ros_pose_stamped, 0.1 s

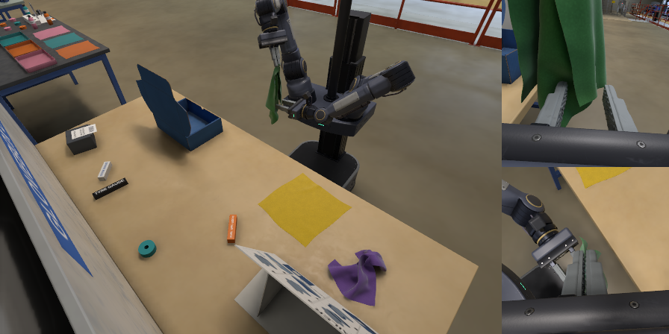R 428 -56 1150, 31 48 -82, 84 -54 0, 2. L 393 -56 934, 1 -100 -8, -100 -1 0, 40. Base. Camera 1354 618 1675, -52 -49 -70, -64 77 -6
right_pose: {position: {x: 0.4284, y: -0.0563, z: 1.1503}, orientation: {x: -0.837, y: -0.457, z: -0.264, w: 0.144}}
right_gripper: {position: 0.0019}
left_pose: {position: {x: 0.3929, y: -0.0560, z: 0.9344}, orientation: {x: 0.523, y: -0.519, z: 0.480, w: 0.477}}
left_gripper: {position: 0.0400}
base: {forward: 0.0000, left: 0.0000, turn_left: 0.000}

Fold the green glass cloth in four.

right_pose: {position: {x: 0.4284, y: -0.0561, z: 1.1503}, orientation: {x: -0.837, y: -0.457, z: -0.264, w: 0.144}}
right_gripper: {position: 0.0000}
base: {forward: -0.0001, left: -0.0002, turn_left: 0.000}
